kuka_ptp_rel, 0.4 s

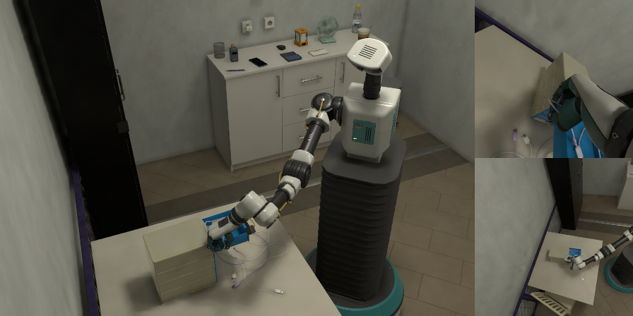R joints 63 2 41 -34 -74 55, 709 -353 201, 7 -10 -99, 56 -82 12, 0, tips 17 38 107, 20 49 108, 7 43 74, -10 40 66, -21 39 60. Torso joints 319. Camera 1717 260 1415, -73 -37 -57, -42 90 -5

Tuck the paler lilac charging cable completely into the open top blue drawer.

SET_thumb({thumb_x 0.6, thumb_y 2.0, thumb_z -3.0})
SET_index({index_x 0.4, index_y -4.1, index_z -3.1})
SET_middle({middle_x 0.1, middle_y 0.0, middle_z -3.1})
SET_ring({ring_x 0.0, ring_y -0.2, ring_z -3.3})
SET_little({little_x 0.6, little_y 0.2, little_z -2.4})
